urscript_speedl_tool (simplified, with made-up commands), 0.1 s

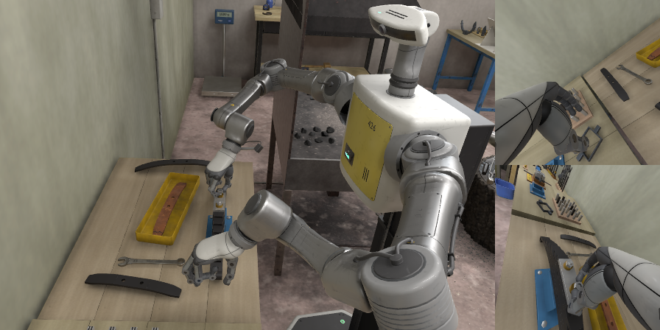R -52 789 1116, 0 100 1, -66 1 -75, 7, tips 17 35 122, 18 68 124, 7 48 70, -11 45 62. L -47 705 659, 0 100 0, 100 0 2, 50, tips 13 -17 134, 26 -84 135, 7 -84 135, -11 -44 72. Base. Camera 939, 3 52 86, 100 -5 0

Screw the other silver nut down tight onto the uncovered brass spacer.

right: speedl(in_tool([-0.004, -0.005, -0.002, 0.00, 0.00, -0.29]), a=5)
right: rq_move(255)
right: set_thumb([0.005, 0.042, -0.015])
right: set_index([0.010, -0.041, -0.017])
right: set_middle([0.000, 0.002, -0.032])
right: set_ring([0.000, 0.007, -0.029])
left: speedl(in_tool([0.000, 0.000, 0.000, 0.00, 0.00, 0.00]), a=5)
left: rq_move(131)
left: set_thumb([0.000, 0.000, 0.000])
left: set_index([0.000, 0.000, 0.000])
left: set_middle([0.000, 0.000, 0.000])
left: set_ring([0.000, 0.000, 0.000])
set_base([0.000, 0.000, 0.00])
